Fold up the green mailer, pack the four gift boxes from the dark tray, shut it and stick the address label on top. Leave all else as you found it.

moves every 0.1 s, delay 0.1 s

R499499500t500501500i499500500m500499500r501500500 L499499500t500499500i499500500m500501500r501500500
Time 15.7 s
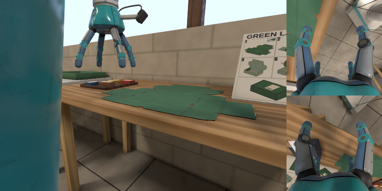C513 R579501284499600499441500581126t500427623i572500623m500572623r428500623e595458215 L475504341499600500558500419126t500573623i573500623m500427623r427500623e405463338 E554512

R499496500t500509500i491500500m500491500r509500500 L499496499t500491500i491500500m500509500r509500500
R499492499t500512500i488500500m500488500r512500500 L500492499t500488500i488500500m500512500r512500500
R499492499t500511500i489500500m500489500r511500500 L500492499t500489500i489500500m500511500r511500500
Rt500508499i490500499m500490499r510500499 Lt500492500i489500500m500511500r511500500
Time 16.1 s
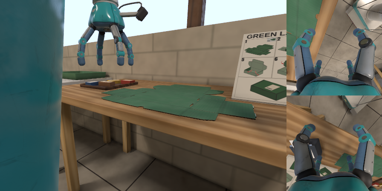C513 R579500284499600499441500581112t500437624i563500624m500563624r437500624e595457215 L475502341499600500558500419112t500563623i563500624m500437624r437500624e405462338 E554512

Rt500506500i489500500m500489500r511500500 Lt500494500i489500500m500511500r511500500
Rt500505500i489500500m500489500r511500500 Lt500495500i489500500m500511500r511500500
Rt500505500i488500500m500488500r512500500 Lt500495500i489500500m500511500r511500500
Rt500507500i489500500m500489500r511500500 Lt500494500i489500500m500511500r511500500
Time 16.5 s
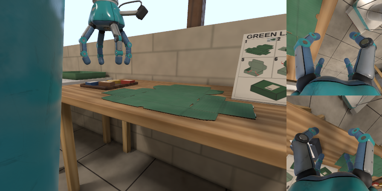C513 R579499284499600499441500581092t500445623i550500623m500550623r450500623e595457215 L475502341499600500558500419092t500555624i551500623m500449623r449500623e405462338 E554512

Rt500508500i489500500m500489500r511500500 Lt500492500i489500500m500511500r511500500
R499497499t500509500i488500500m500488500r512500500 L499498500t500491500i488500500m500512500r512500500
Rt500508500i488500500m500488500r512500500 Lt500491500i488500500m500512500r512500500
Rt500509500i488500500m500488500r512500500 Lt500492500i488500500m500512500r512500500
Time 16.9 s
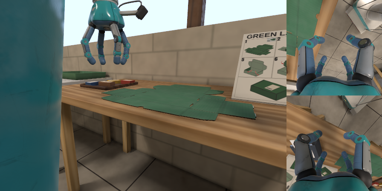C513 R579499284499600499441500581069t500455623i537500624m500537624r463500624e595457215 L475501341499600500558500419070t500546624i538500624m500462624r462500624e405462338 E554512

Rt500512500i487500500m500487500r513500500 Lt500489500i487500500m500513500r513500500
Rt500512500i487500500m500487500r513500500 Lt500488500i487500500m500513500r513500500
Rt500512500i487500500m500487500r513500500 Lt500487499i487500499m500513499r513500499
R500498500t500513499i488500499m500488499r512500499 L499497499t500487499i487500499m500513499r513500499
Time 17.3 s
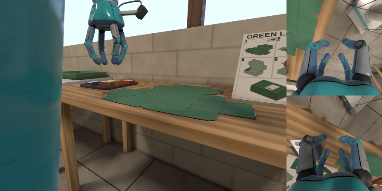C513 R579499284499600499441500581042t500468623i523500624m500523624r477500624e595457215 L475501341499600500558500419043t500533624i524500624m500476624r476500624e405462338 E554512

R500494500t500513499i493500499m500493499r507500499e500501501 L499494499t500487500i494500500m500506500r506500500e500499501
R499488499t500512500i495500500m500495500r505500500e500500502 L499489499t500488500i495500500m500505500r505500500e500495502
R498483499t500504500i496500499m500496499r504500499e499496501 L499483499i497500499m500503499r503500499e500489502
R499478499t500510495i480500490m500480490r520500490e497491501 L499478499t500490494i481500490m500519490r519500490e500484501
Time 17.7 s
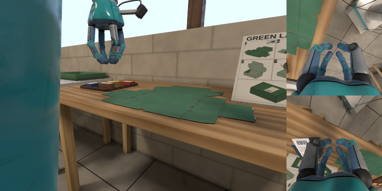C513 R579499284499600499441500581018t500483623i514500623m500514623r486500623e595460215 L475501341499600500558500419019t500518623i515500623m500485623r485500623e405465339 E554512

R499474499t500504500i499500500m500499500r501500500e496488502 L499474499t500496500i498500500m500502500r501500500e501483501
R499476499500500499500t500509496i488500493m500488493r512500493e496488501 L499476500t500490495i487500492m500513492r513500492e500483501
R499478500t500516491i478500484m500477483r522500484e497486501 L499478500t500484490i478500483m500523482r522500483e500482500
R500480500t500499502i505500502m500504502r495500502e497486500 L500480500t500502502i505500502m500495502r495500502e499482500
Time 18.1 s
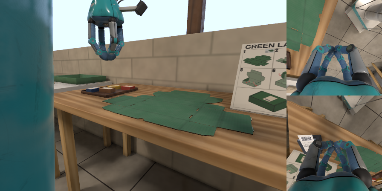C513 R579497283500600499441501581004t500490620i506500620m500507621r494500620e593463216 L475500341499600500558500419002t500509620i506500620m500493620r494500620e406466339 E554512

R500482499m500506503e497487500 L500482499t500503502i502500502m500499501r498500502e499482500
R500482500e498486500 L500482499501500499500t500503502r498500502e499481499
R499479500t500498501e497485500 L499480499t500502502i505500503m500497502r495500503e499480499
R499478499e497484500 L499478500500500500500e500479499
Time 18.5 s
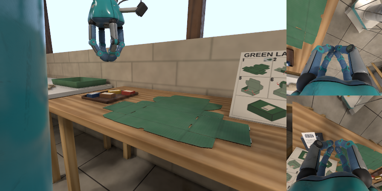C513 R579498284500600499441501581010t500488623i511500622m500512623r489500622e592466216 L475500341500600501558500419006t500511622i508500621m500491621r492500621e406466339 E554512

R499481500e498485500 L499480500i504500502e500480500
R500480500e497485501 L499479499e500480500
R500477500e497483500 L500477500e500478500
R499478499e498483500 L499478500m500499500e500478499
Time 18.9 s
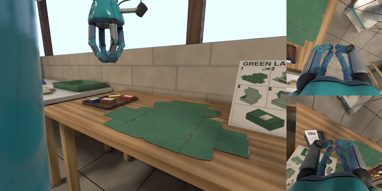C513 R579498284500600499441501581012t500487623i512500623m500513623r488500623e590468217 L475500341500600500558500418011t500512623i512500623m500488623r487500623e406466339 E554512

R499480499e498484500 L499480499e500479499
R500479500e497484501 L499479499e500480500
R500478500e497484501 L500479500e500479500
R499479499e498485501 L500479500e500480500
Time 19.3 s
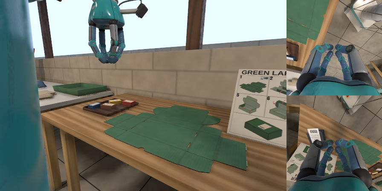C513 R580498284500600499441501581012t500487623i512500623m500513623r488500623e589470217 L476501341500600500558500418012t500513624i512500623m500487623r487500624e406466339 E554512

R499481499e498486501 L499480500e501481501
R499482500500500501500e498486501 L499481500e500481501
R500485500e498488501 L499485499e500483501
R500490499e499495501 L500490499e501492502
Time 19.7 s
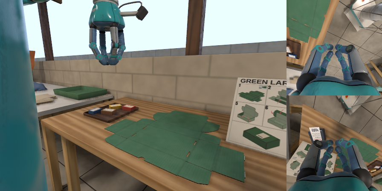C513 R580500284499600499441500581012t500487623i512500623m500513623r488500623e589473217 L476503341500600500558500418012t500513624i512500623m500487623r487500624e406467339 E554512

Re499501502 Le502500502
R499499500
hold
hold
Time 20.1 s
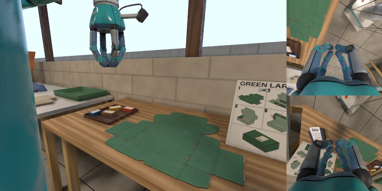C513 R580501284499600499441500581012t500487623i512500623m500513623r488500623e588474218 L476503341500600500558500418012t500513624i512500623m500487623r487500624e406467340 E554512

hold
E497502
L499499500 E480513
E450532
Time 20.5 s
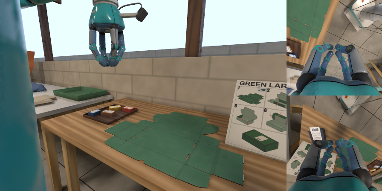C513 R579501285499600499441500581012t500487623i512500623m500513623r488500623e588474219 L475503341500600500558500419012t500513624i512500623m500487623r487500624e405467339 E553513

E415554
E388571
E374579
E378577
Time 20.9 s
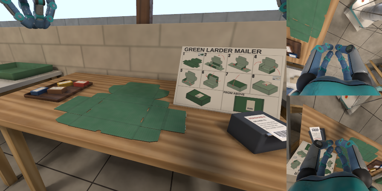C526 R552495309500600499416500554012t500487623i512500623m500513623r488500623e585468251 L435497325500600500584500445012t500513624i512500623m500487623r487500624e370462298 E532526

E399564
E433542
hold
hold
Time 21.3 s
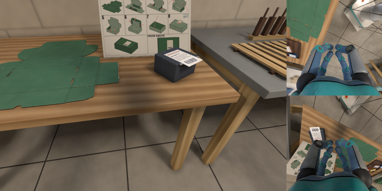C541 R513488325500600499401500515012t500487623i512500623m500513623r488500623e566461285 L400491292500600500599500484012t500513624i512500623m500487623r487500624e352455241 E509541

hold
hold
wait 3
B500500502
B500500508
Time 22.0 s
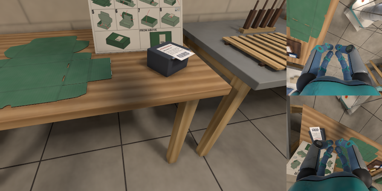C542 R511488326500600499401500513012t500487623i512500623m500513623r488500623e565461287 L398490289500600500599500486012t500513624i512500623m500487623r487500624e351455237 E507542

B500500517
B500500526
R499498498 L499498497 B500501533
R499498499 B500502539
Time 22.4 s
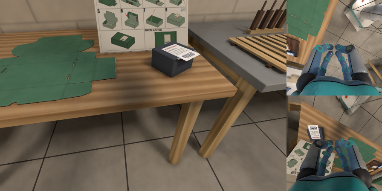C542 R511488326500600499401500513012t500487623i512500623m500513623r488500623e565461287 L398490289500600500599500486012t500513624i512500623m500487623r487500624e351455237 E507542

B500503545
L500499500500499500500 B500505552
R499499499 B500506557
B500508562
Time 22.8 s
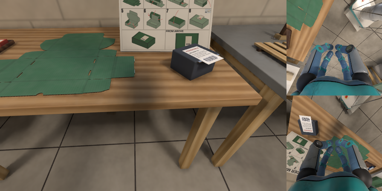C542 R510488326500600499401500513012t500487623i512500623m500513623r488500623e564461287 L398490289500600500599500487012t500513624i512500623m500487623r487500624e351455237 E507542

B500510566
L499499499 B500512571
L499499499 B500514572
B500517573
